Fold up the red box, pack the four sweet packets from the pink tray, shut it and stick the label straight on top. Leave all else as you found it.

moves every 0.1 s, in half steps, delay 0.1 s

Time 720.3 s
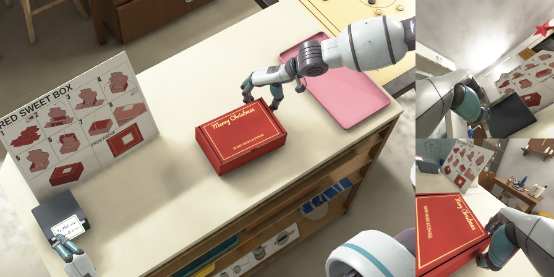C559 R545895517491598481408499539050t522523653i530593654m506593654e679796511 L406886397437529572519596477001t522457654i524426655m508445593e483823276

Lt500495500i501507500
Lt500495500i501506500
Li500504499
Lt500495498i501506498m500500499
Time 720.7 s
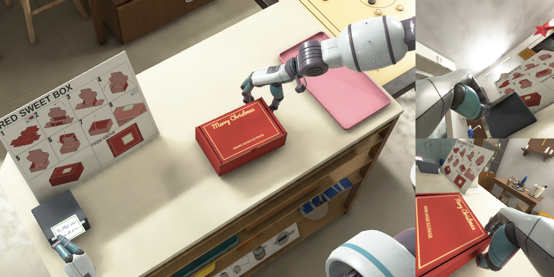C559 R545895517491598481408499539050t522523653i530593654m506593654e679796511 L406886396437529572519596477000t522452654i525433656m508445593e483823276

Lt500491497i501510497m500501496
Lt501488495i502514495
Lm500500496
Lt501488496m500500496
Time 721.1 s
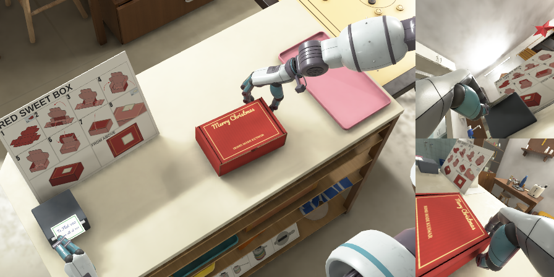C559 R545895517491598481408499539050t522523653i530593654m506593654e679796511 L406886397437529572519596477000t522451653i525434655m508446589e483823276

Lm500500496
L500498500498502499500m500500496
L500494500493502495500m500500496
L497486501490504490500m500500496
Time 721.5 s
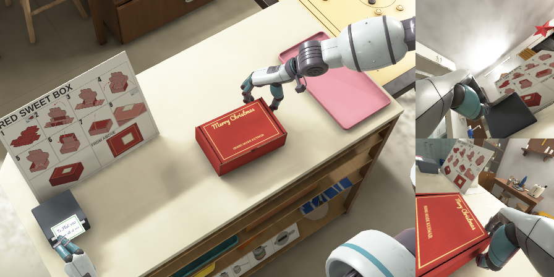C559 R545895517491598481408499539050t522523653i530593654m506593654e679796511 L405886397438530572519595476000t522450653i525434655m508446584e483822276

L496478502484504484500m500500496
L496472502483504483500
L495466504481502485500m500499498
L498458503486502488500
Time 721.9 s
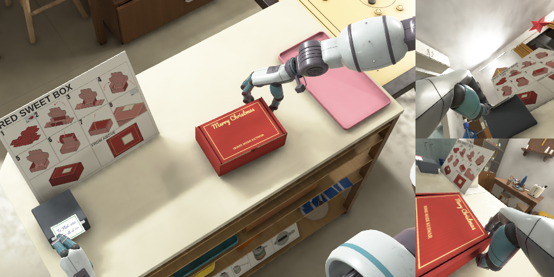C559 R545895517491598481408499539050t522523653i530593654m506593654e679796511 L405883398443544570528590466000t522451653i525436655m508446580e481809274

L503444507493500493500
L507442507i501507498m500499499
L509448504500500500500
L508460498t504480494
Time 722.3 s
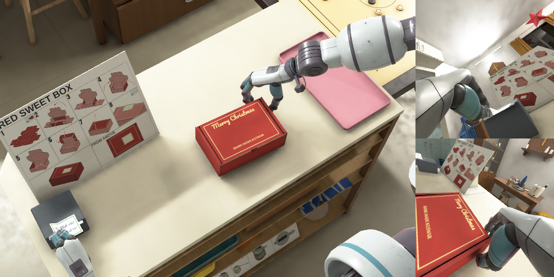C559 R544895517491598481408500539050t522523653i530593654m506593654e679796512 L406876399446550567532586461000t520454654i525438654m508444579e480799273

L506484499t504489497i501507498
Lt504493498i501504498
hold
Lt504491498m500500501
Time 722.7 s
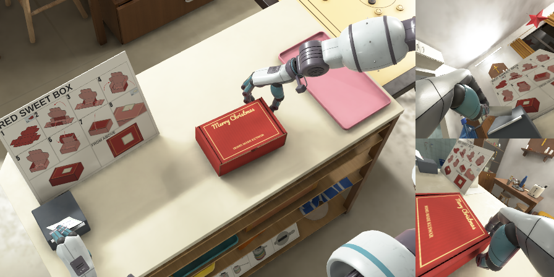C559 R545895517491598481408499539050t522523653i530593654m506593654e679796511 L407872399446550567531586461000t520452653i525437654m508444578e480797272

L502498501t504490497
L503494502t505489497
L504490505
L506482509t505488496i500503499m500500499
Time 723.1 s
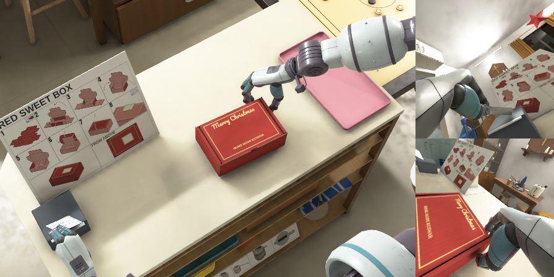C559 R545895517491598481408499539050t522523653i530593654m506593654e679796511 L407871399446550567531587461000t520453654i526438654m508444579e480797273

L510476514
L516472516
L520474516
L527476517i500504499
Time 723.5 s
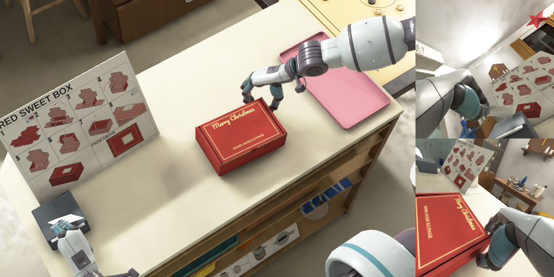C559 R544895517491598481408499539050t522523653i530593654m506593654e679796511 L409867402446550567532587461000t520452653i525438654m508444578e480793272

L532478517
L530484513t506488496i501505498
L520490509
L511496505i501507498
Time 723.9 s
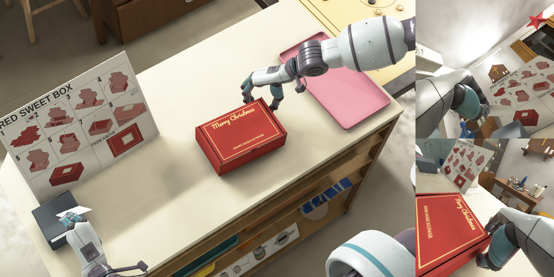C559 R545895517491598481408499539050t522523653i530593654m506593654e679796511 L415863405446550567531587461000t521451653i525436655m508444578e480790272

L503498502
R500500500 Lt505489497i501509497
hold
hold
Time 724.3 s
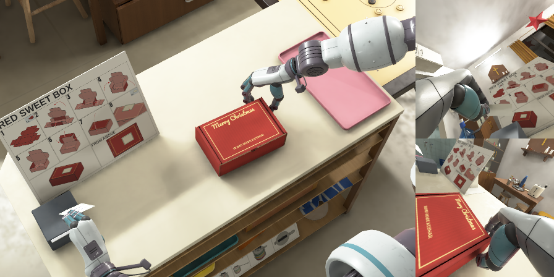C559 R545895517491598481408499539050t522523653i530593654m506593654e679796511 L416862406446550567531587461000t521451653i525435655m508444578e480790272

L515500510500502500500
L533500523500504500500t505488496i501510496
L559500541500506500500i502510496
L577500553500510500500
